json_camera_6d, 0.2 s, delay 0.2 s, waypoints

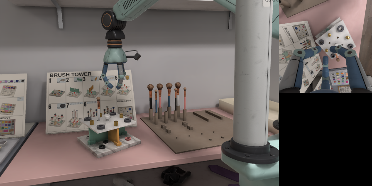R -96 -33 871, 1 98 22, -50 20 -84, 27, tips 0 -22 146, 18 11 146, -18 11 146. Base. Camera 369, -2 -98 -20
{"arm": {"position": [-0.096, -0.033, 0.871], "rotation": [0.866, 0.101, -0.490, -0.500, 0.196, -0.843], "gripper": 0.027, "thumb": [0.000, -0.022, 0.146], "index": [0.018, 0.011, 0.146], "middle": [-0.018, 0.011, 0.146]}, "base": [0.000, 0.000, 0.000]}

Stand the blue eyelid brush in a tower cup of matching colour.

{"arm": {"position": [-0.015, -0.042, 0.931], "rotation": [0.755, 0.131, -0.642, -0.655, 0.168, -0.737], "gripper": 0.027, "thumb": [0.000, -0.022, 0.146], "index": [0.019, 0.011, 0.146], "middle": [-0.019, 0.011, 0.146]}, "base": [0.000, 0.000, 0.000]}
